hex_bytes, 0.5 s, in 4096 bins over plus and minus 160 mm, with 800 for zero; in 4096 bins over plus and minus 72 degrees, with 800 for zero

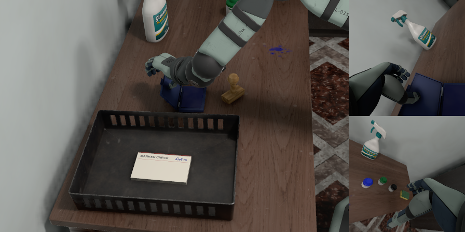R 294 512 1219, 0 100 0, -57 0 82, 81, tips 13 -10 103, 18 89 104, 3 90 105, -11 90 102. L -94 783 964, -28 90 33, 59 43 -68, 44, tips 13 -11 104, 18 -67 105, 3 -67 105, -10 -68 102. Camera 1607, -6 69 72, 100 8 0

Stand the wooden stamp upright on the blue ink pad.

80380480780080080000080080080080080080080080080080080080086A7DE6D07E980580C6CD7FD80F8058008008008017EA8038017E9800
